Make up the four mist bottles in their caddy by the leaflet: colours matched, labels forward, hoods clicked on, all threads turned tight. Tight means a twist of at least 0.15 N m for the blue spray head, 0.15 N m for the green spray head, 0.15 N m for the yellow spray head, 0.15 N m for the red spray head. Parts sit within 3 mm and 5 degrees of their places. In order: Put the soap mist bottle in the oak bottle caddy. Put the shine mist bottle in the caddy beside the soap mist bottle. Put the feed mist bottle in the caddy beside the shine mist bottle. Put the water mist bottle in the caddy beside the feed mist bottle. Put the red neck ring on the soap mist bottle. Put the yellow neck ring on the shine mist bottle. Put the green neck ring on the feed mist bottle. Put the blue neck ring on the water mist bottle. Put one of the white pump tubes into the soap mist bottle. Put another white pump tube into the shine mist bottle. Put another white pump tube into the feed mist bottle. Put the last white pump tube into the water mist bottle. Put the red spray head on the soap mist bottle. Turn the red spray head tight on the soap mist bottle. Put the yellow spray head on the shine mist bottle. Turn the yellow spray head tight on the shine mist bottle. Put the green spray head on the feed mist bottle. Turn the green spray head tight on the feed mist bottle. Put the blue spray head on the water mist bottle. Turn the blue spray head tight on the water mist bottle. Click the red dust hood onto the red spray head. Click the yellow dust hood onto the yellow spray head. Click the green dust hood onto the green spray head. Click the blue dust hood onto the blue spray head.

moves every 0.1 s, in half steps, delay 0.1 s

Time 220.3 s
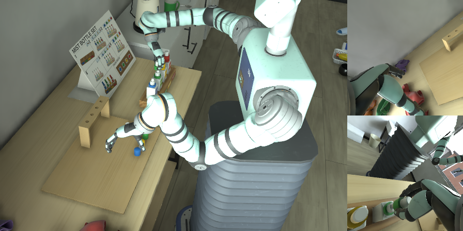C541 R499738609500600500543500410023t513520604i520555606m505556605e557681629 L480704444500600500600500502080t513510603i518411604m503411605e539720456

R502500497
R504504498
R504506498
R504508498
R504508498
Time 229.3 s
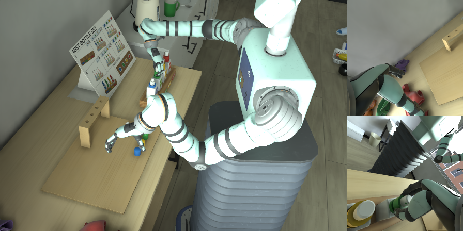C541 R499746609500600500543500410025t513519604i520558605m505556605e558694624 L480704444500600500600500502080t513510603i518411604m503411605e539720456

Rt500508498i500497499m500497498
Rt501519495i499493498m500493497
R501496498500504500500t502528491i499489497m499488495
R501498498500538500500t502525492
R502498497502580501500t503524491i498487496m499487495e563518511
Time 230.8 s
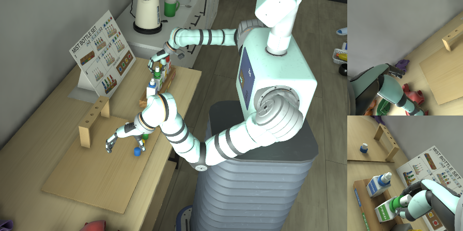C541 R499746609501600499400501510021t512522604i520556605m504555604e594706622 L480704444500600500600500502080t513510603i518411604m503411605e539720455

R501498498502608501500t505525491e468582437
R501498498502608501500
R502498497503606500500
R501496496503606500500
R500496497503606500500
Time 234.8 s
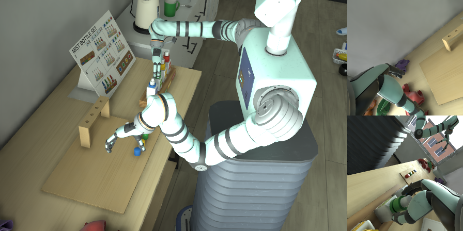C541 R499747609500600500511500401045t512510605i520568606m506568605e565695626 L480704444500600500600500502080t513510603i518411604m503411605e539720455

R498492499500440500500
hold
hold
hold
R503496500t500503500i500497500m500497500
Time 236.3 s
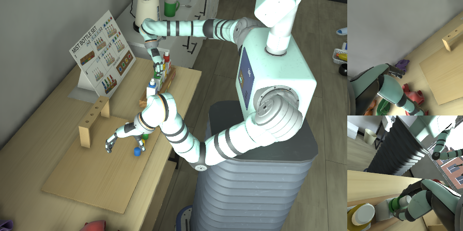C541 R499747609500600500537500407027t512516605i521557606m505555605e559694624 L480704444500600500600500502080t513510603i518411604m503411605e539720455

R503498500500506500500t502518496i498490498m500496498
R503498500500544500500t502519495m500495497e533514506
R503498500502584501500t502520495i498489497m499493497
R503498500502602501500t502521494i498487496m499491496
R503498500499606502500t503523493i498486495m499490496
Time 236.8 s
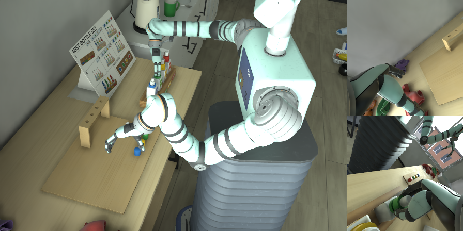C541 R499747609500600501485501401023t512519604i520556606m505555605e571696627 L480704444500600500600500502080t513510603i518411604m503411605e539720456

R503498500499606502500t503526491i498485495m500489495e589512503
R503498500500606500500t504527491
R503498500500606503500m500489495e572502498
R504498498500606503500e560510491
R505498497499606502500
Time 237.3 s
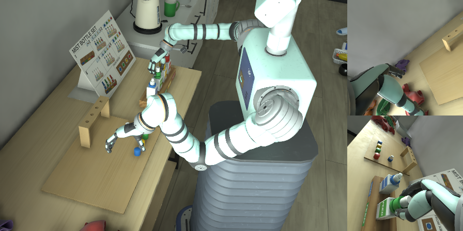C541 R499747609501600500408501460023t511520604i521555606m505554605e591698627 L480704444500600500600500502080t513510603i518411604m503411605e539720455

R502498497500604503500e523550470
R502498497502606501500
R501498498502608501500e482582442
R501498498502608501500
R502498497502608501500
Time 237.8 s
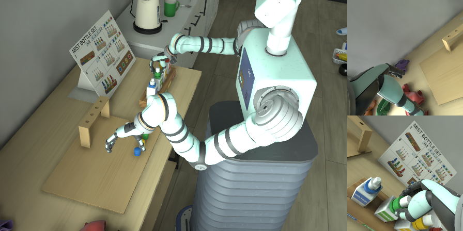C541 R499747610500600499417501556023t511520604i521555606m505554604e590715615 L480704444500600500600500502080t513510603i518411604m503411605e539720456

R502498497503606500500
R501496496503606500500
R501496496501608498500t506527491i497485495
R502496494502604497500
R502498491502590497500
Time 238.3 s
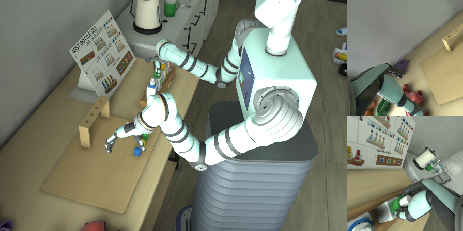C541 R500747610498600499503501600023t512520604i520555606m505554604e567734578 L480704444500600500600500502080t513510603i518411604m503411605e539720456

R502498491502576497500
R502496494502562497500
R502496494502550497500e439478435
R501498496501530498500
hold
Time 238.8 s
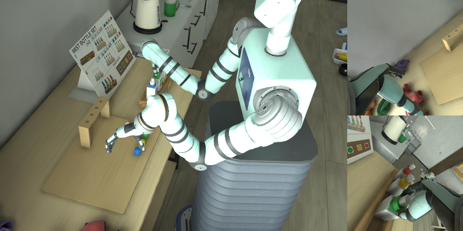C541 R500747609500600499553501585020t508522604i520555606m505553604e550731559 L480704444500600500600500502080t513510603i518411604m503411605e539720456

Rt510525491i497484494
hold
R501496498500502500500
R502496497500514500500t512525491
R502496497500524500500
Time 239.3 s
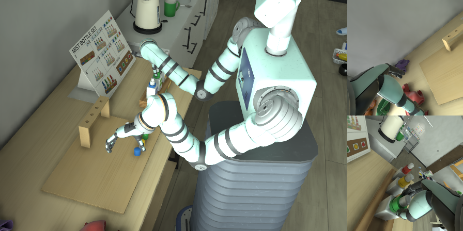C541 R500747609500600500557500582020t508522604i520555605m505553604e549730557 L480704444500600500600500502080t513510603i518411604m503411605e539720456

R501498498500518500500e482490494
hold
R501496498
R501496498500502500500t513525490m499491496
Rt511519494i498488496m499493498
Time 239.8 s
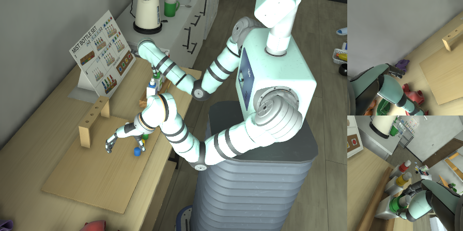C541 R500747609500600500563500578019t508522604i521555606m505553604e547729556 L480704444500600500600500502080t513510603i518411604m503411605e539720456

Rt504507499i499496499m500498499
Rt500499500i499500500m501501500
Rt500498500i499501500m501502500
Rt500498500i500501500m500502500
Rt501498500i500502500m500503500
Rt501495500i500506499m500506500
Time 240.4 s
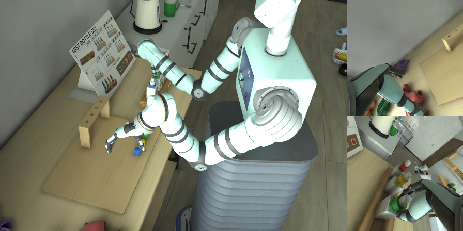C541 R500747609500600500563500578025t508519604i521558606m505555604e546729556 L480704444500600500600500502080t513510603i518411604m503411605e539720456

Rt503492500i500510499m500509500
Rt503494501i500507500m500508501
Rt503497500
hold
Rt502500500m500501500
Rm500501500
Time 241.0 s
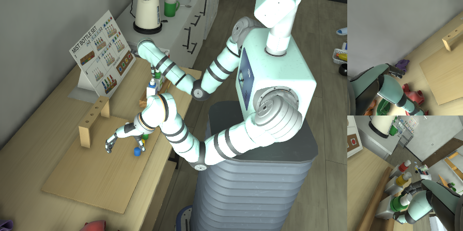C541 R500747609500600500563500578041t513513604i520566606m506566605e546729556 L480704444500600500600500502080t513510603i518411604m503411605e539720456

hold
Ri499500500
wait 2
Rt500501500i500499500
R503494500
hold
R501490498500494500500
R501470498500458500500
R501450498500420500500
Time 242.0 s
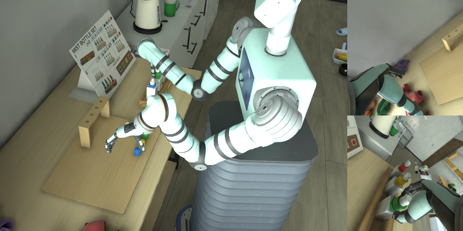C541 R499745609500600500558500581040t513513604i520565606m506566605e549730558 L480704444500600500600500502080t513510603i518411604m503411605e539720456

R498440483500402500500
R488442463500400500500
R473458433500400500500e541510552
R462478409500398500500e536504558
R458496398498398499500e530496569
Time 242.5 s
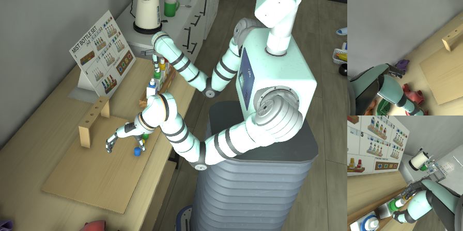C541 R495733598500600501471499596040t513513604i520565606m505566605e562734573 L480704444500600500600500502080t513510603i518411604m503411605e539720456

R457506396497402500500e518486578
R457514396497414500500e503480568
R459520397497428500500e485478549
R459526400497448500500e474482523
R461532401497464500500e467488500
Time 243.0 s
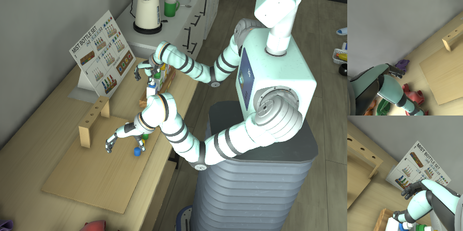C541 R483737570500600502411499546040t513513604i520565606m505566605e560730587 L480704444500600500600500502080t513510603i518411604m503411605e539720456

R459540402497468500500
R461550406497470500500
R469562420496470502500
R475570435496470502500
R485564461497470500500
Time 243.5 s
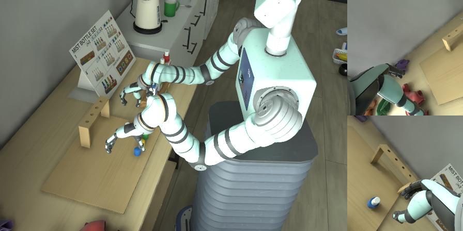C541 R473752546501600501402500518040t513513604i520565606m505566605e552727585 L480704444500600500600500502080t513510603i518411604m503411605e539720456

R494548482499472502500
R498524496499482502500
R501506498
hold
hold
